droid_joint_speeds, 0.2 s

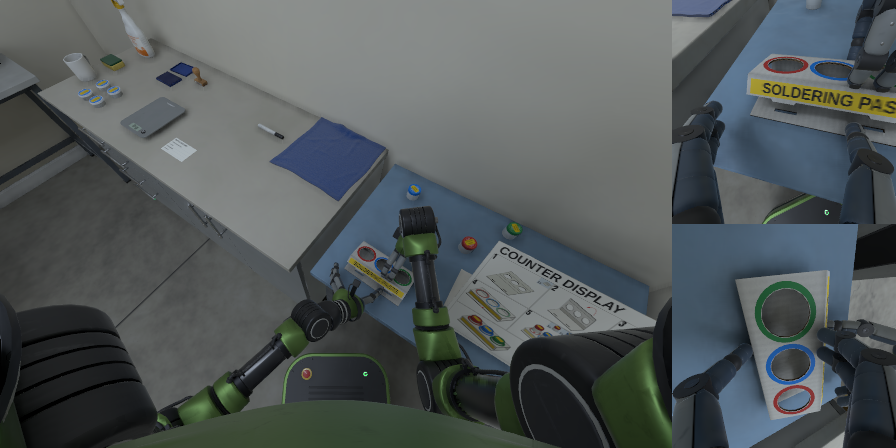R joints -5 -3 111 -11 -96 -140, 415 -176 44, -32 23 -92, -73 56 39, 71, tips 0 -44 145, 12 44 147, -12 44 147. L joints -46 -24 111 30 -35 70, 380 -60 27, 78 -25 -57, -41 -90 -16, 126, tips 0 78 144, 12 -74 147, -12 -74 147. Torso joints 689. Base. Camera 99 2 829, 51 0 -86, 0 -100 0

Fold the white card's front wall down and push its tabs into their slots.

[0.00, -0.01, 0.01, 0.00, 0.01, 0.01, 0.45, 0.000, -0.006, 0.000, 0.000, 0.000, 0.000, 0.000, 0.000, 0.000, -0.01, -0.08, 0.08, 0.04, 0.07, -0.06, 0.00, 0.000, 0.000, 0.000, 0.000, 0.000, 0.000, 0.000, 0.000, 0.000, 0.001, 0.000, 0.000, 0.00]
